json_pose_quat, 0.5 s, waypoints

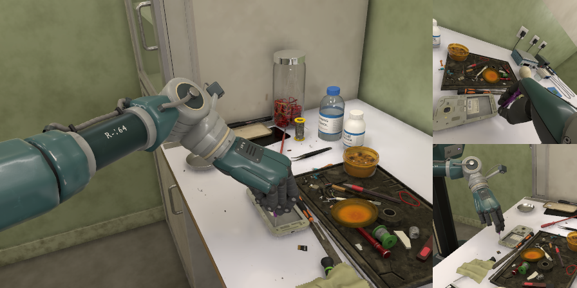R 616 -334 65, 19 2 -98, 77 -63 14, 2, tips 16 38 124, 24 54 126, 7 56 126, -10 41 61, -21 40 55. Camera 398 -757 447, 26 83 -49, 94 -33 -8
{"arm": {"position": [0.616, -0.334, 0.065], "rotation": [0.033, 0.897, 0.431, 0.091], "gripper": 0.002, "thumb": [0.016, 0.038, 0.124], "index": [0.024, 0.054, 0.126], "middle": [0.007, 0.056, 0.126], "ring": [-0.010, 0.041, 0.061], "little": [-0.021, 0.040, 0.055]}}

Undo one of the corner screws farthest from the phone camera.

{"arm": {"position": [0.616, -0.332, 0.065], "rotation": [0.057, 0.979, 0.179, 0.078], "gripper": 0.000, "thumb": [0.015, 0.042, 0.123], "index": [0.024, 0.053, 0.125], "middle": [0.006, 0.053, 0.124]}}
